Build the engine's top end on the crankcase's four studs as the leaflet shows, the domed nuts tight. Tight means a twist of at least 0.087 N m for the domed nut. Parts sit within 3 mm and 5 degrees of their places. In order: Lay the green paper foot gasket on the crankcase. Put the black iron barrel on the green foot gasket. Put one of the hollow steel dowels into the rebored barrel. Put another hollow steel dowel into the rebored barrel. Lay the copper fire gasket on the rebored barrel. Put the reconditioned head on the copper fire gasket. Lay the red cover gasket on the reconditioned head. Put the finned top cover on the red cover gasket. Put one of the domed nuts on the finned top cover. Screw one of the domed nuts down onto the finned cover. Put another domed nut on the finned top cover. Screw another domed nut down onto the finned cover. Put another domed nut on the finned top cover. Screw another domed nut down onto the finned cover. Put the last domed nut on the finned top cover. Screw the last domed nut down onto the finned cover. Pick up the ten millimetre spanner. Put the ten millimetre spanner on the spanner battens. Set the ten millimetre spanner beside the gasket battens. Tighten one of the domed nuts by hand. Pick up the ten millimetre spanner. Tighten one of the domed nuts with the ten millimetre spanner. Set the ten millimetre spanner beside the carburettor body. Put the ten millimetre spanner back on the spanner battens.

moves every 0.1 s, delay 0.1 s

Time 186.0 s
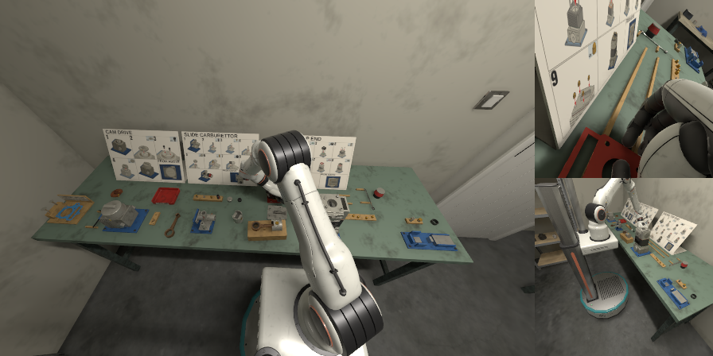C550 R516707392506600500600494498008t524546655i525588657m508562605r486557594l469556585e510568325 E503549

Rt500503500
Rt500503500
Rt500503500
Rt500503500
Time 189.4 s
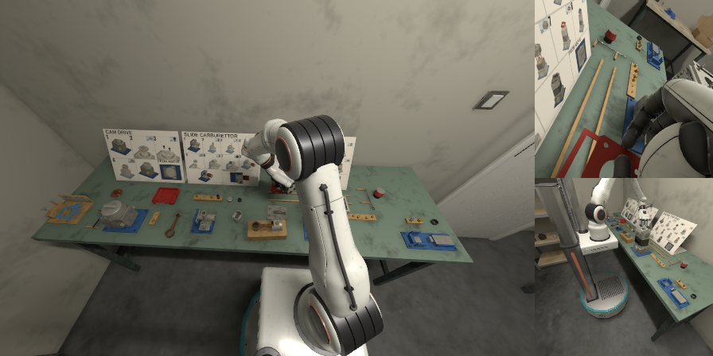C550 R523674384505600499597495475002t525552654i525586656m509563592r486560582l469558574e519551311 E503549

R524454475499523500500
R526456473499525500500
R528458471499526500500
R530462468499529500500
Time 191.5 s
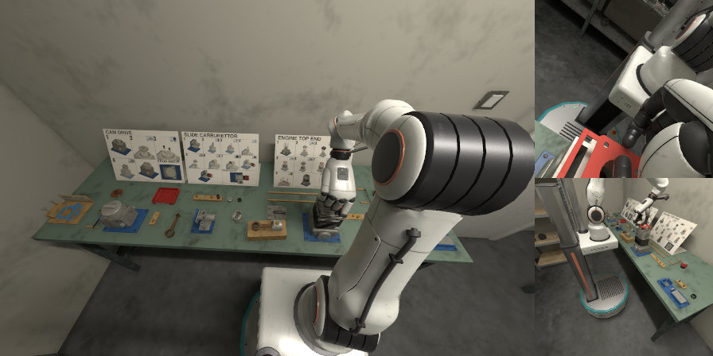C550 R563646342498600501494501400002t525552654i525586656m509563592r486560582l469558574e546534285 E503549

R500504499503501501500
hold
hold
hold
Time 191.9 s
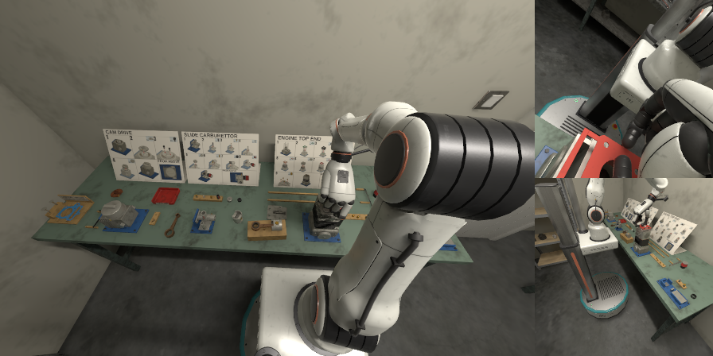C550 R563648342497600504493504400002t525552654i525586656m509563592r486560582l469558574e546534284 E503549

hold
R500501499501500501500
R500502499
R501503498500500501500
R501503499
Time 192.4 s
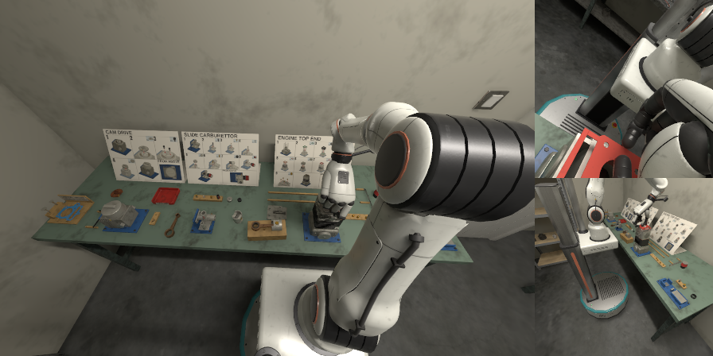C550 R563649342497600505493504400002t525552654i525586656m509563592r486560582l469558574e546534284 E503549

R500502500
R500502500
R500503499
R500504499
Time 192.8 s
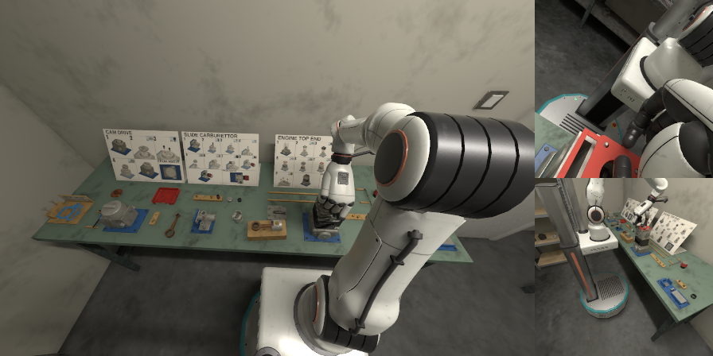C550 R563650342496600504493504400002t525552654i525586656m509563592r486560582l469558574e546534284 E503549

hold
hold
hold
R501501499
R501503499
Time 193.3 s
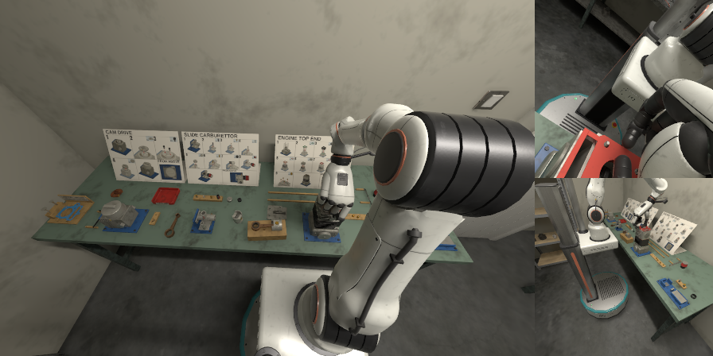C550 R563651342496600504493504400002t525552654i525586656m509563592r486560582l469558574e546534285 E503549

R500505499
R500504499
R500502499
hold
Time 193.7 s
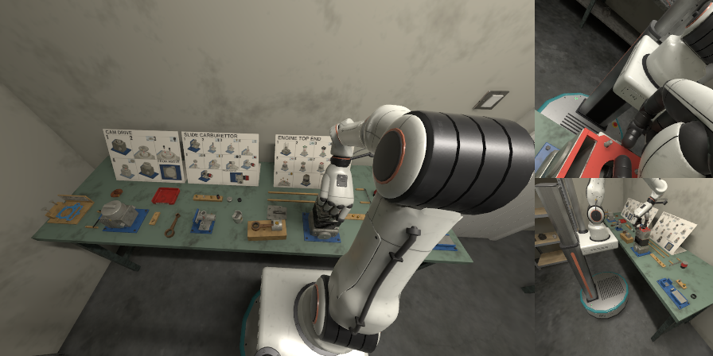C550 R563653342496600504493504400002t525552654i525586656m509563592r486560582l469558574e546535286 E503549

hold
Ri500499500
Rt500501500
Rt500499500i500501500
Rt500498500
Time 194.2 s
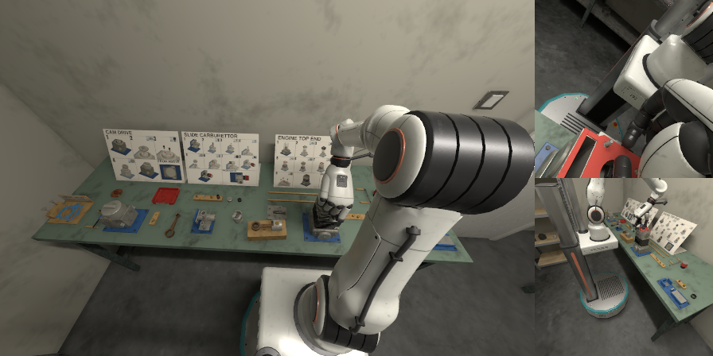C550 R563653342496600504493504400001t525552654i525586656m509563592r486560582l469558574e546535286 E503549

Rt500497500i500503500
Rt500497500i500503500
Rt500491502i499506500m500499502r500499502l500499502
Rt500491500i499506500m500499507r500500504
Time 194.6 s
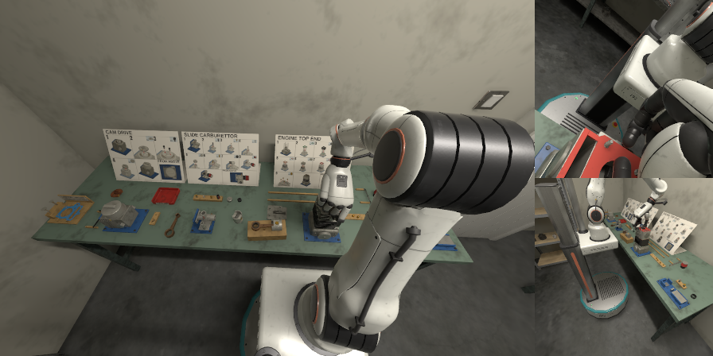C550 R563653342496600504493504400005t525549654i525588656m509563592r486560582l469558574e546535286 E503549

Rt500492500m500500509r500499506l501498507
Rm500500509r500499506
Rm500500507r500500505l500500505
Rr500500503l500500502
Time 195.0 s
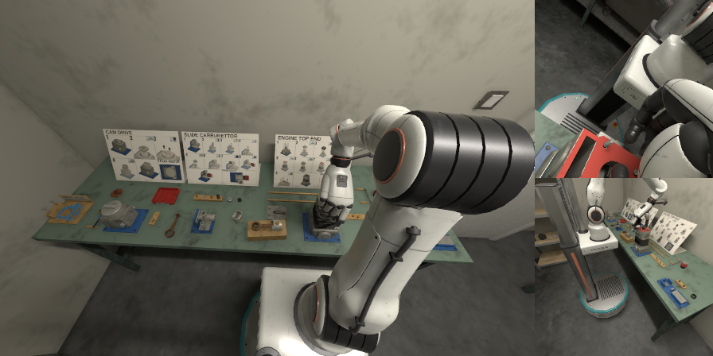C550 R563653342496600504493504400017t525540654i524594656m509563601r486559588l470556580e546535286 E503549

Rr500500503l500500503
Rm500500501
Rr500499502
Rr500499502l501499501
R500498499
R500492499r500499501
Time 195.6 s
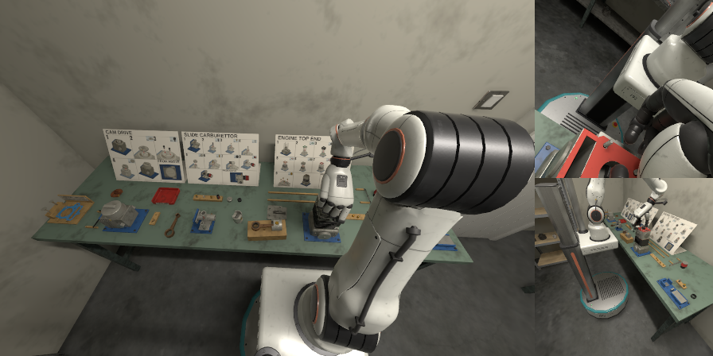C550 R563653342496600504493504400018t524539654i524594656m509562605r486558593l469556584e546535286 E503549

R500485499
R500477500
R501474500
R501477500
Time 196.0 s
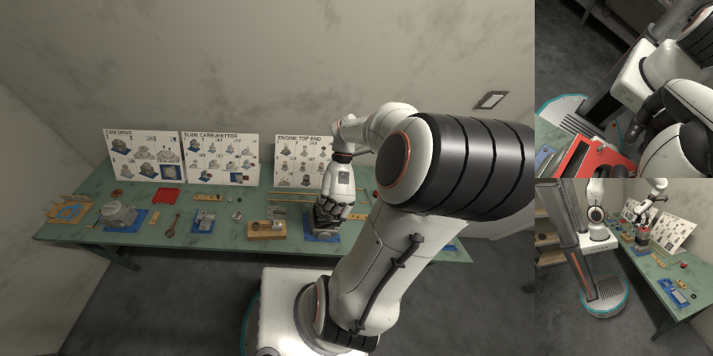C550 R563647342496600505493504400018t525539654i524594656m509562605r486557594l470555584e546534283 E503549

R500483499
R500491499
hold
hold
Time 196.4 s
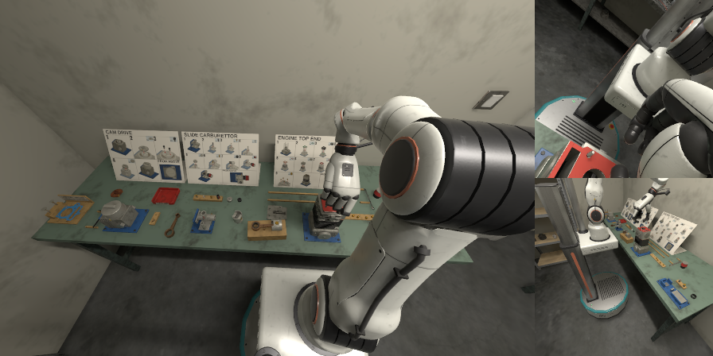C550 R563639342496600505493504400018t525539654i524594656m509562605r486557594l470555584e545533280 E503549

hold
R490501505499500500500t500502500i500498500
R479503512497500500500t500505500i500496500
R469512518496500499500
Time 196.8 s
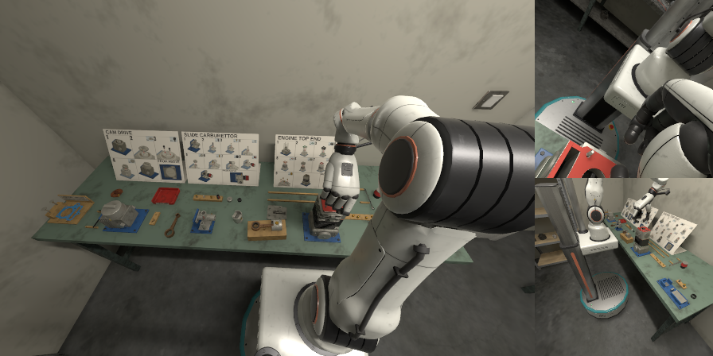C550 R561640343496600504493504400017t525540654i524594656m509562605r486557594l470555584e545533281 E503549

R463522521495500499500i501496500
R461530522495500500500t500497500i500500501
R461533522496500500500t500501499i501497499m500500499r500500499l500501499
R463536521497500501500t500499500i500498500m500500501r499500500l500501500
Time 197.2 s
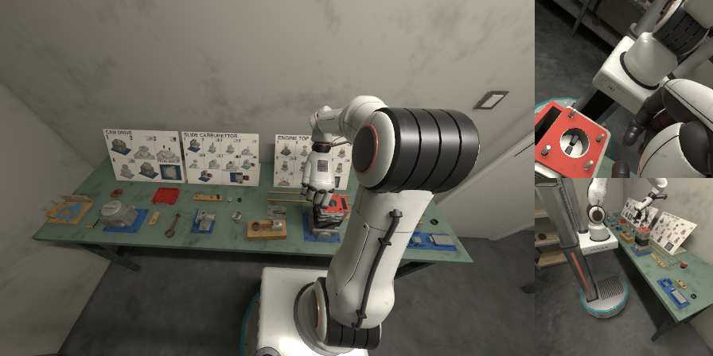C550 R546648351498600496493495400011t525544654i525590656m509562605r486557594l470555584e542538296 E503549

R464537520497500501500t500502500i500497499m499500500r499500500
R465539520497500501500t500506499i500494498m500500497r500501497l501500498
R467540519497500501500t500501500i500499500m500500501r501500500l501500500
R469542518498500501500t500503499i500497499m500500499r500500498l501500499
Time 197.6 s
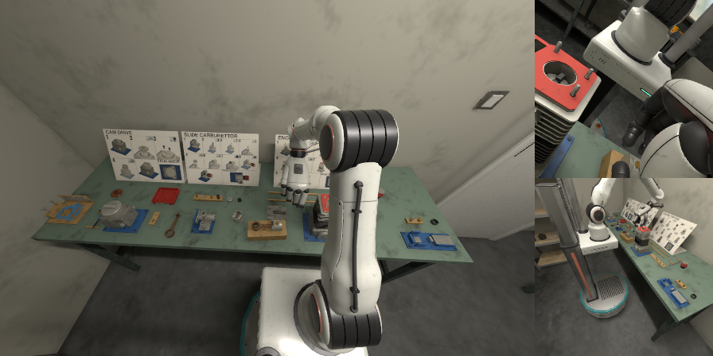C550 R530664359499599488492488401009t525545654i525587656m509562604r485557593l470556584e536549314 E503549

R470543517498500501500t500498501i500503501m500500503r500500502l500500502
R473542515499500501500i500502501
R475541513499500501500
R482534510
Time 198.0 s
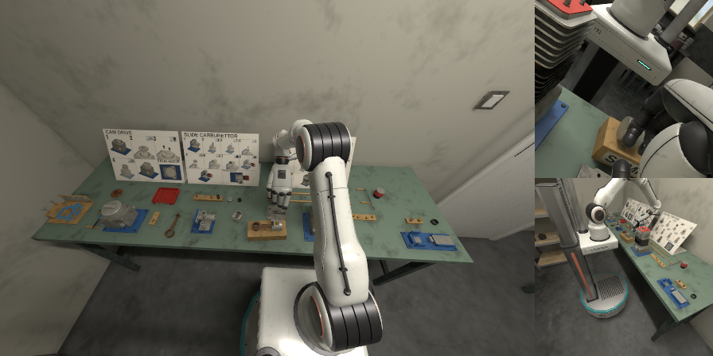C550 R517683366500598482492482402008t525546654i525588656m509562605r486557593l470556584e529566329 E503549

R489525506500501502500
R496512503
hold
R501498500502500501500
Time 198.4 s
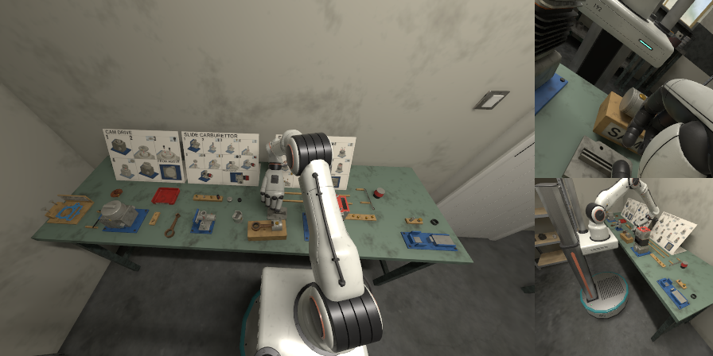C550 R511694369499598479492479403009t525545654i525588657m509562606r486557594l470556585e526576335 E503549

hold
R501500499
R501507497
R500515496
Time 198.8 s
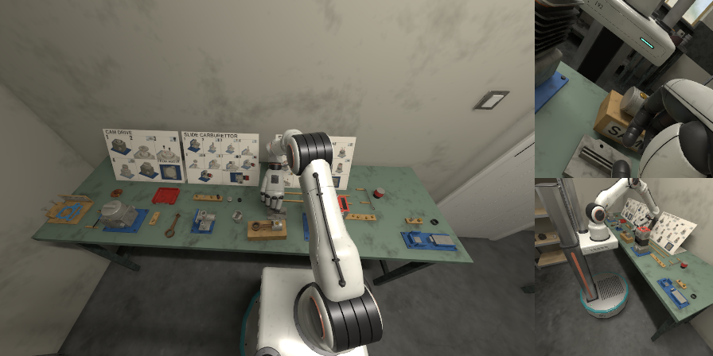C550 R511694370498598481492481402009t525545654i525588657m509562606r486557594l470556585e526575335 E503549

R500517495
R500515496
R501511497501499500500
R501509497
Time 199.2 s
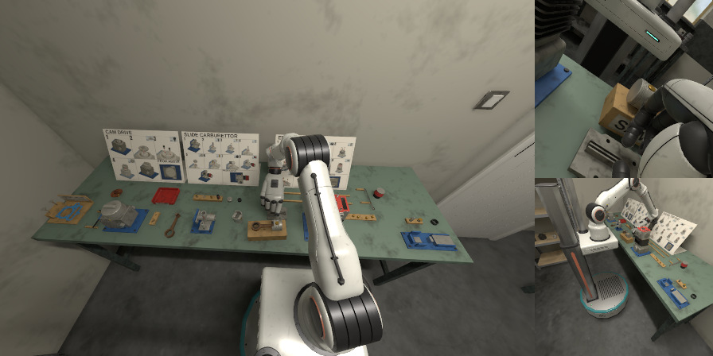C550 R511701368499598481492481402009t525545654i525588657m509562606r486557594l470556585e526579336 E503549

R501508497
R501507498
R500503499
R500500499
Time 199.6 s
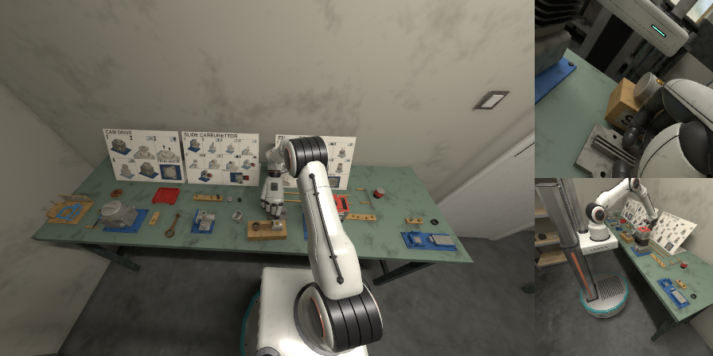C550 R511705368499598481493481402009t525545654i525588657m509562606r486557594l470556585e525580337 E503549

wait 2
Rt500503500i500497500
Rt500505500i500495500
hold
Rt500503500i501495500
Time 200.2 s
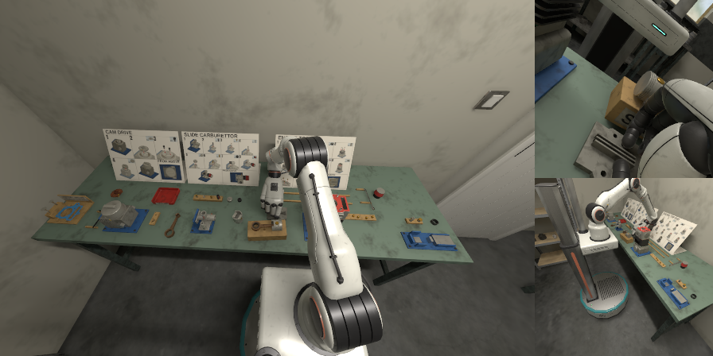C550 R511706368499598481493481402005t525547654i525586657m509562606r486557594l470556585e525580337 E503549

Rt500502500i501495500
Rt500497500i501495500
Rt500500499i500498498m500500499r500500499l500500499
Rt500503498i500496497m500500496r500500496l500500496
Rt501508497i501495496m500499495l501501496
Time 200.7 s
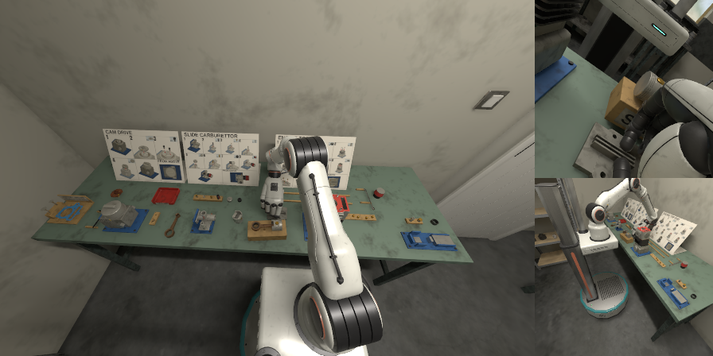C550 R511706368499598481493481402002t525548654i526581657m509562606r486557594l470556585e525580337 E503549

Rm500500495r500500496l501501496
Rt501508497i501494498m500500495r500500496l501501496
Rm500500495r500500496
Rm500500496r500501496l501501497
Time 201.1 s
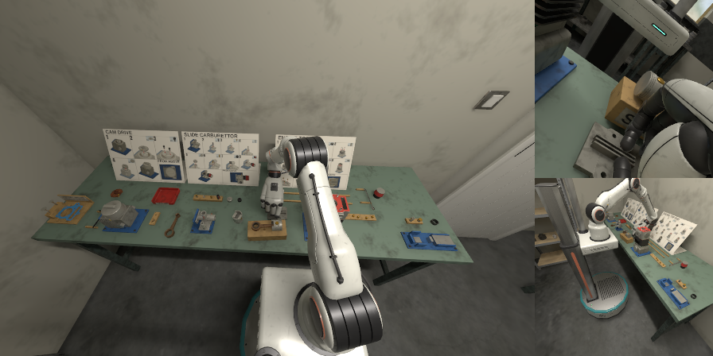C550 R511706368499598481493481402001t525549654i526581656m509562599r486557588l470557579e525580337 E503549

Rt501508497m500500496r500501496l500501497
Rm500500496r500501496l500501497
hold
R501497499m500501496r499501497l500501497
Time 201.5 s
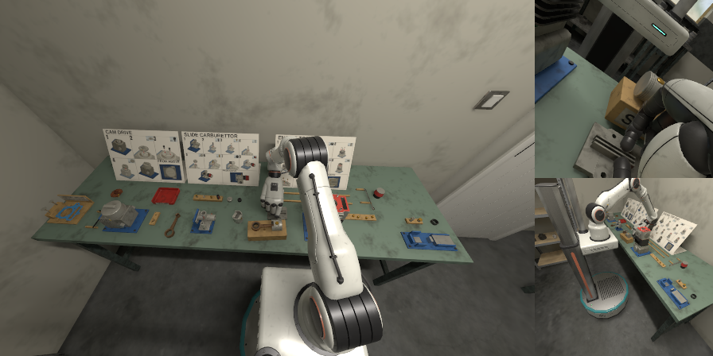C550 R511705368499598481493481402000t525549654i526581656m509562594r486558583l470558575e525580337 E503549

R501494500
R501491500
R501489501t501508497i501493497m500502498r500502498
R501488501
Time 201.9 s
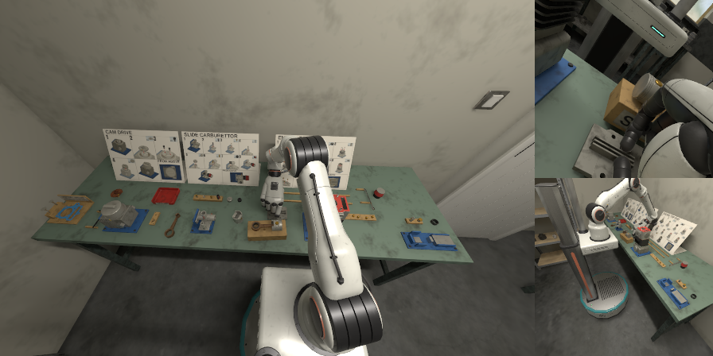C550 R511704368499598481493481402000t525550654i526581657m509563590r486559581l469559573e525579337 E503549

R501488501
R501492500
hold
hold
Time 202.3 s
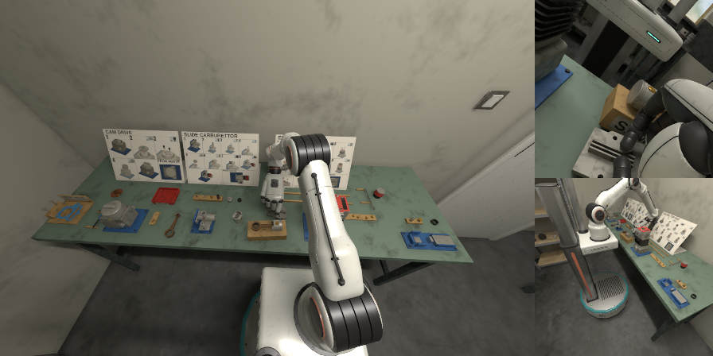C550 R511700369499598481493481402000t525551655i526581657m509564589r486560579l469559572e526577336 E503549

R500500500501500500500
R500501501502500500500
R501502500503500500500
R501503500504500500500
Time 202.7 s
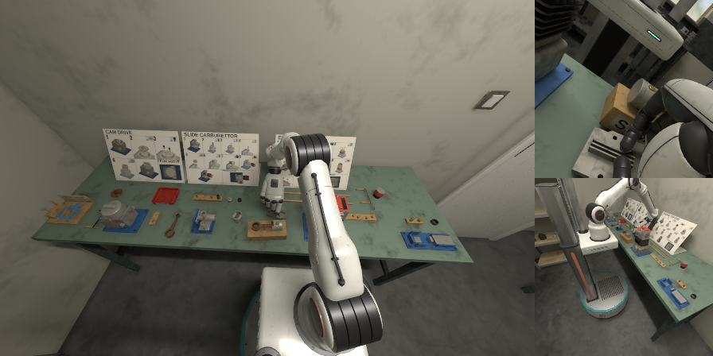C550 R511700369499598483493482402001t525551655i526581657m509564589r486560579l469559572e526577335 E503549

R501503501504501500500
R501503501504501500500
R501502501505500500500
R500502501504500500500
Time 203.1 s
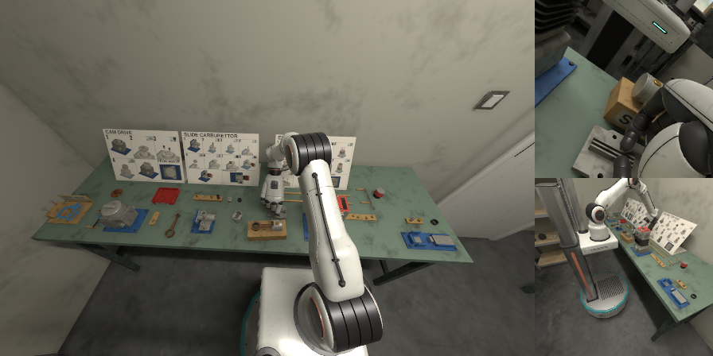C550 R511702370499599488492488401001t525551655i526581657m509564589r486560579l469559572e526575334 E503549

R501502500503500500500
R501502500503500500500
hold
R501499499
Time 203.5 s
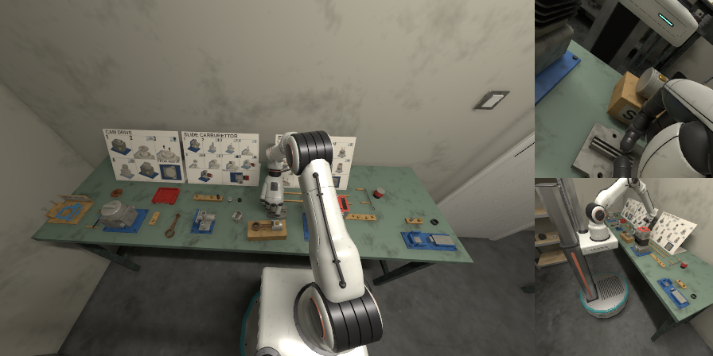C550 R511704371500600493492493401001t525551655i526581657m509564589r486560579l469559572e525573333 E503549

hold
hold
R501499499t500506497i501494497
Rt500502499i500498499
Rt500499500i500501500
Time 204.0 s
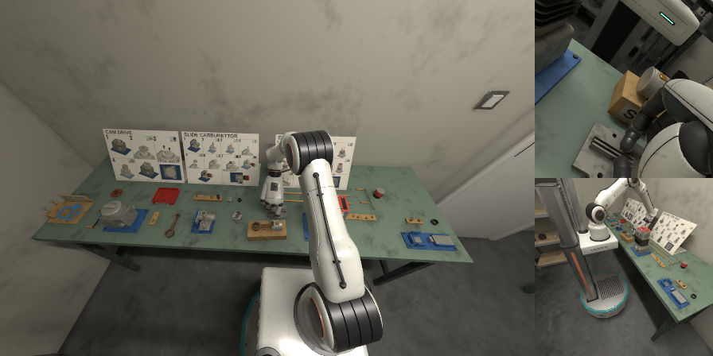C550 R511704371500600494492494401001t525551655i526581657m509564589r486560579l469559572e526573333 E503549

R500499499t500498500i500502500
Rt500497500i500503500
Rt500495500i499506500m500499505r500499502l501498503
Rt500494500i499507499m500497510r500499505l500499505
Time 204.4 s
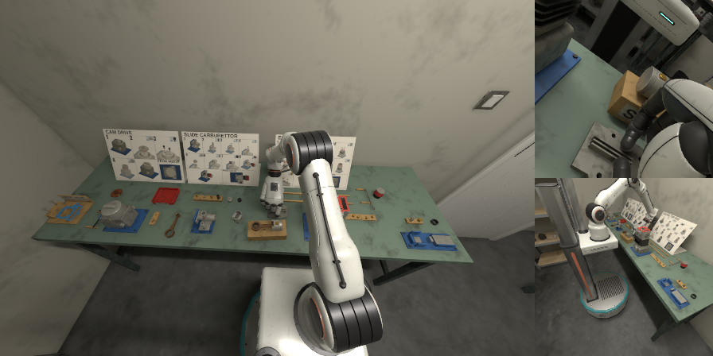C550 R511704371500600494492494401004t525549655i526583657m509564589r486560579l469559572e525573333 E503549

Rt500496500m500497511r500496507l501496506
Rm500499510r500498508l501498507
Rm500500507r500500506l500500505
Rm500500503r500500506l500500505
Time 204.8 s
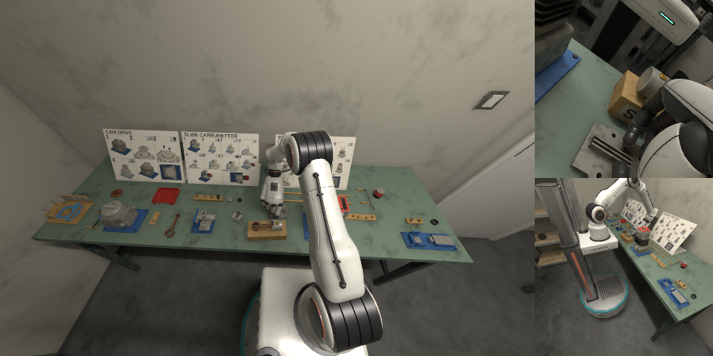C550 R511704371500600494492494401011t525544655i525590656m509561602r486557588l470555580e525573333 E503549

Rm499501503r500500503
Rr500500503l501500502
Rr500500502l501500501
Rm500500501
R501500499
R501501499
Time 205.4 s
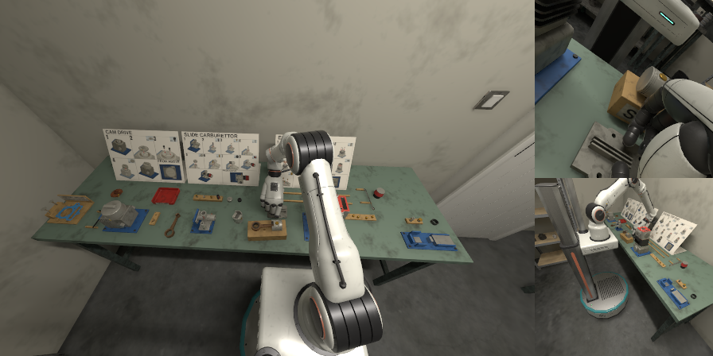C550 R511704371500600494492494401011t525544655i525590657m509562605r486557594l470556584e525573333 E503549

hold
Ri500499500
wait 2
R502501499
R502504499500499500500
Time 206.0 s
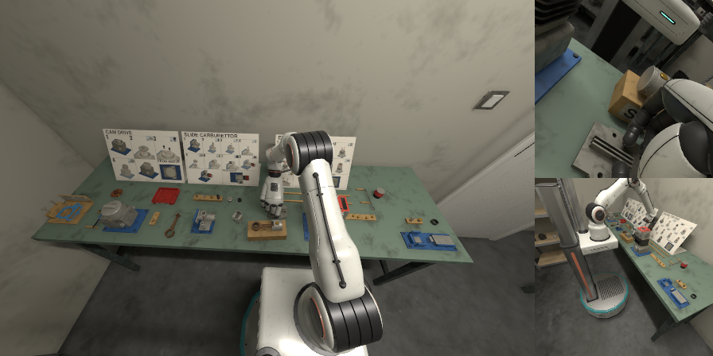C550 R511704371500600494492494401011t525544655i525590657m509562605r486557594l470556584e525573333 E503549

R502505499
R502504499
hold
hold
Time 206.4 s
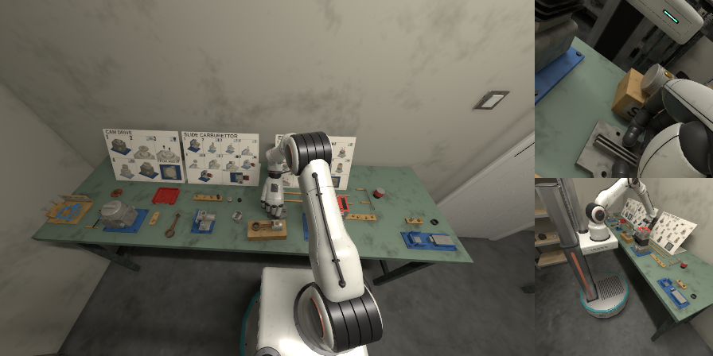C550 R512706371500600494492494400011t524544654i525590657m509562605r486557594l470556584e525575334 E503549

hold
Rt500504500i500495500
hold
Ri501495500
Rt500502501i501494500
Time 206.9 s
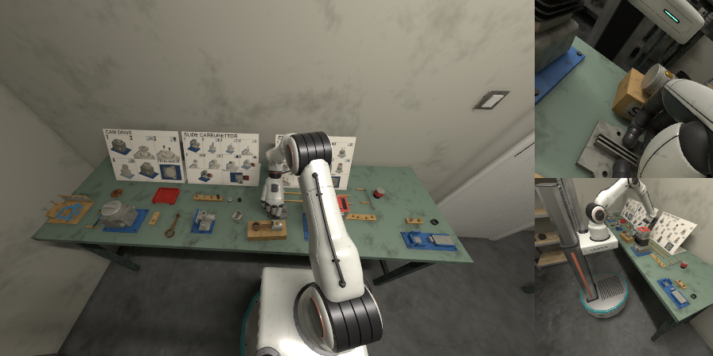C550 R512706371500600494493494400006t524547654i525587657m509562605r486557594l470556584e525575334 E503549

Rt500502501
Ri500495500
Rt500503500i500500499
Rt500501499i500496498
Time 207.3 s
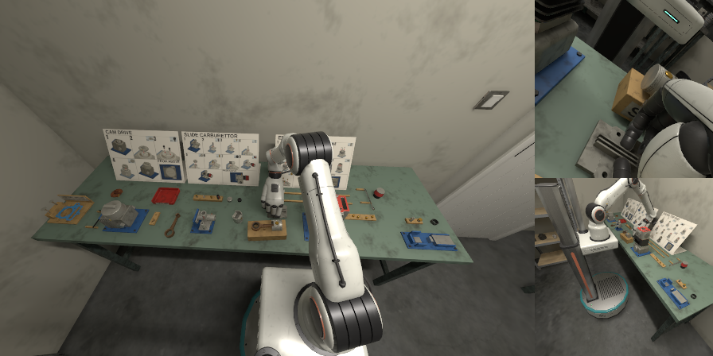C550 R512706371500600494492494400002t524549655i526583657m509562605r486557594l470556584e525575334 E503549

Rt501507496i502491495m500500496r500500497l500500497
Rt502511494i503486493r500500496l501500496
Rt502513494i503486492m500500495r500500496
Rt501514494i502486493m500500495r500500496l501501496
Rr500500496
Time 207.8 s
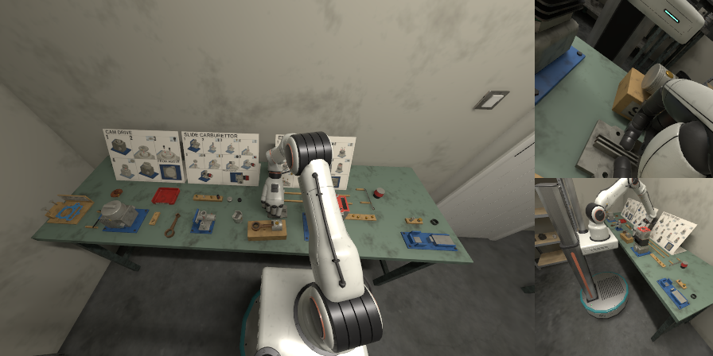C550 R512707371500600494492494400000t525550654i527581656m509562601r486557590l470556581e525575334 E503549

Rm500500496r500500496l501501497
Rt502514494m500500496r499501496l500501497
hold
Rm500500496r499501496l500501497
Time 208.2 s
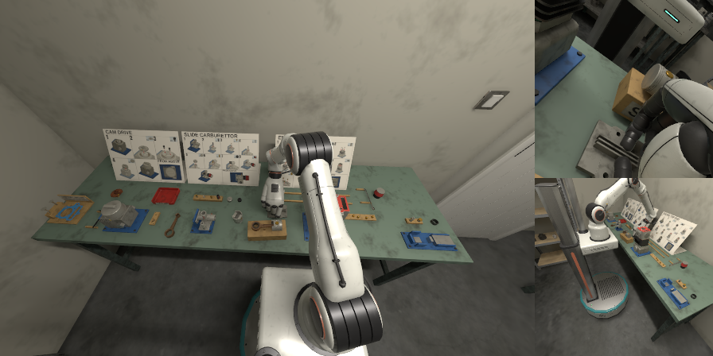C550 R512706371500600494492494400000t524550654i526581657m509562596r486557585l470557577e525575334 E503549

R501498499m500500496r500501496l500501497
R501496499
R500494499m500501497r500502498l500501498
R500491499
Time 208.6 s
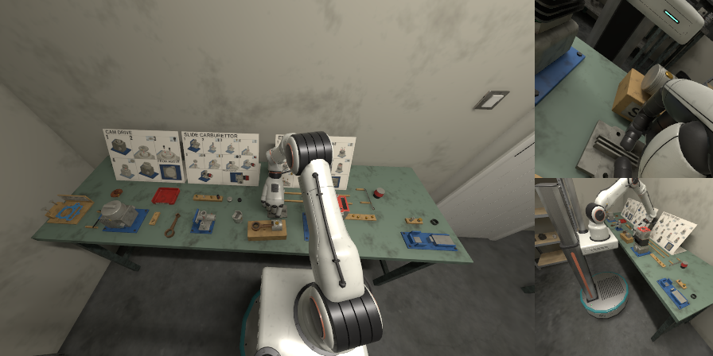C550 R512706371500600494492494400000t524550654i526581657m509562591r486558581l469558573e526574334 E503549

R501489499m500502498r499502499
R501488499
R501490500
hold
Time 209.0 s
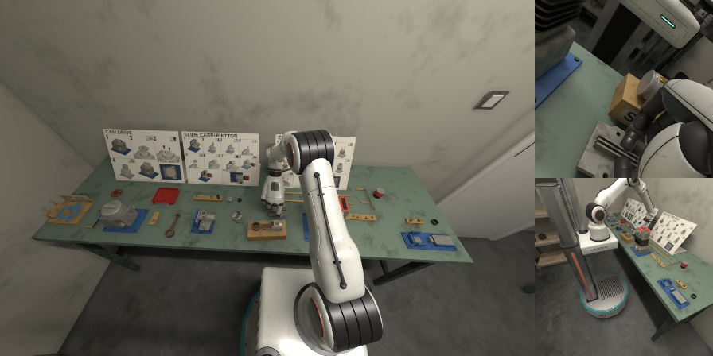C550 R512702371500600494493494400001t524550654i526581657m509564589r486560580l469559572e526572333 E503549

R500498499
hold
hold
R501492499
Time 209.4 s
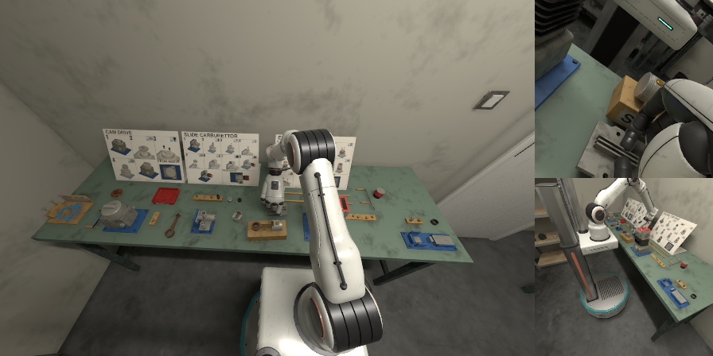C550 R512701371500600494492494400001t524550654i526581657m509564589r485560580l469559572e526571332 E503549

R502484499
R504475499
R506469497
R509462495
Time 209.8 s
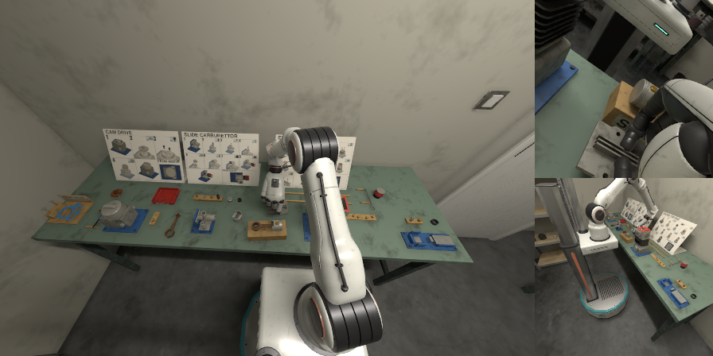C550 R512695371500600494493494400001t524550654i526581657m509564589r485560580l469559572e527568330 E503549

R512457494
R516454493
R519454492
R521456491
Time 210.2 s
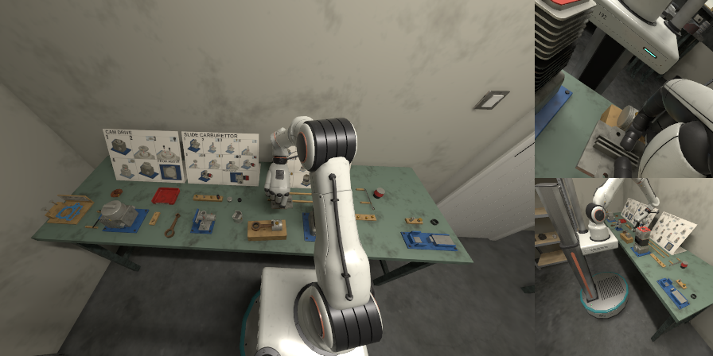C550 R517678369499600495493495400001t524550654i526581657m509564588r485560580l469559572e530557322 E503549

R522457491500500499500
R524458490
R525459489
R528460488
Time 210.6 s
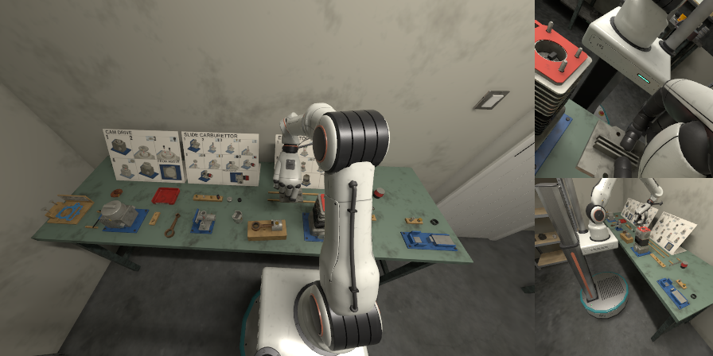C550 R526659365499600496493496400001t524550654i526581657m509564588r485560580l469559572e535547311 E503549

R529462488
R532465486
R534468485
R538473484499500498500
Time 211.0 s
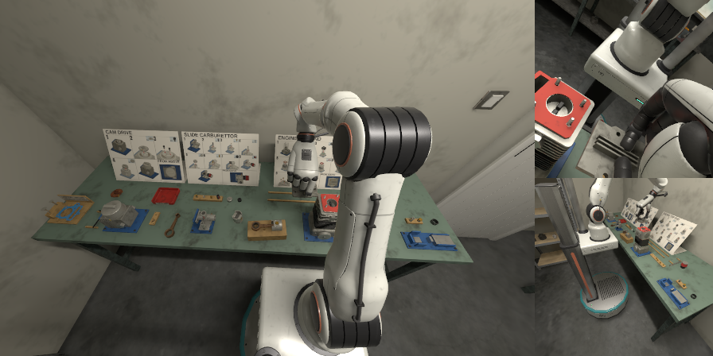C550 R539643360499600496493496400001t524550654i526581657m509564588r485560580l469559572e540541301 E503549

R541479483
R543490482
R540501482
R532513486
